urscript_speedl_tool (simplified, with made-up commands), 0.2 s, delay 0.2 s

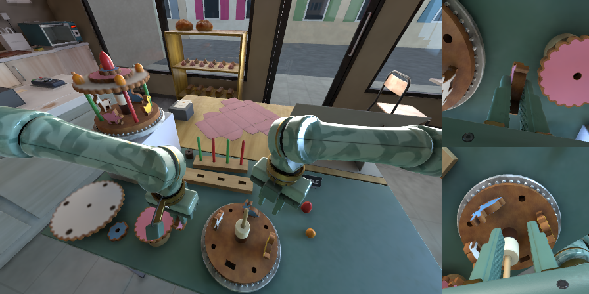R 123 375 205, -2 100 -3, 76 0 -65, 28. L -111 431 196, 1 100 0, -95 1 30, 11. Base. Head 0 41. Camera 535, 0 66 75, 100 0 0

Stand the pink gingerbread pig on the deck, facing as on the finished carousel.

right: speedl(in_tool([0.130, -0.168, -0.027, 0.04, -0.10, 0.69]), a=5)
right: rq_move(189)
left: speedl(in_tool([0.035, -0.039, -0.001, 0.00, 0.00, 0.71]), a=5)
left: rq_move(237)
set_base([0.000, 0.000, 0.00])
set_head([0.00, 0.00])
